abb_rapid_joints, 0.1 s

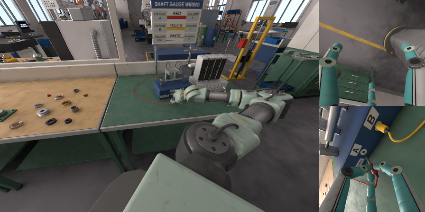R joints 95 124 -108 127 49 -57 -99, 280 -664 47, 60 -50 -63, -48 40 -78, 9, tips 0 -9 144, 13 5 146, -14 6 146. L joints 125 65 -104 112 -114 126 -87, 398 354 198, 0 0 -100, 0 -100 0, 142, tips 0 82 147, 71 -41 147, -71 -41 147. Torso joints 297. Base. Head -60 40. Camera 64 -74 492, 38 -66 -64, -87 -50 0
T_ROB_R: MoveAbsJ [94.9,123.5,-108.1,126.6,48.8,-57.4,-99.4], vmax, fine, tool0;
T_ROB_R: g_MoveTo 9.2;
T_ROB_R: Set_thumb [0.0,-9.3,144.0];
T_ROB_R: Set_index [12.7,4.8,145.8];
T_ROB_R: Set_middle [-13.9,5.6,145.9];
T_ROB_L: MoveAbsJ [125.2,64.7,-103.9,112.0,-114.2,126.4,-87.3], vmax, fine, tool0;
T_ROB_L: g_MoveTo 142.1;
T_ROB_L: Set_thumb [0.0,82.0,146.6];
T_ROB_L: Set_index [71.1,-41.0,146.5];
T_ROB_L: Set_middle [-71.1,-41.0,146.5];
Set_torso [297.4];
Set_base [0.0,0.0,0.0];
Set_head [-59.9,40.0];

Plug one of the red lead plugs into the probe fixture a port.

T_ROB_R: MoveAbsJ [90.4,124.5,-104.3,122.3,53.8,-47.4,-111.5], vmax, fine, tool0;
T_ROB_R: g_MoveTo 0.0;
T_ROB_R: Set_thumb [0.0,-7.7,143.2];
T_ROB_R: Set_index [4.2,2.7,141.8];
T_ROB_R: Set_middle [-5.2,2.9,142.0];
T_ROB_L: MoveAbsJ [125.3,64.7,-103.9,111.9,-114.2,126.5,-87.4], vmax, fine, tool0;
Set_torso [296.6];
